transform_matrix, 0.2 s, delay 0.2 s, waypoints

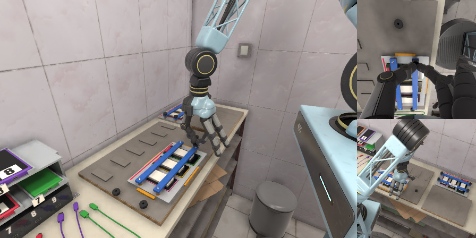R 457 -151 82, -1 0 -100, -98 20 1, 0, tips 0 -12 176, 30 107 171, 0 10 178, -30 98 176. Camera 309 418 447, 33 -84 -43, -93 -37 1
matrix: -0.202 -0.979 -0.006 0.457 -0.979 0.202 0.000 -0.151 0.002 0.006 -1.000 0.082; gripper: 0.000; thumb: 0.000 -0.012 0.176; index: 0.030 0.107 0.171; middle: 0.000 0.010 0.178; ring: -0.030 0.098 0.176

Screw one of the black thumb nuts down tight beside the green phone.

matrix: -0.739 -0.674 -0.008 0.459 -0.674 0.739 0.002 -0.149 0.004 0.006 -1.000 0.079; thumb: 0.000 -0.003 0.172; index: 0.030 0.109 0.170; middle: 0.000 -0.006 0.171; ring: -0.030 0.099 0.175
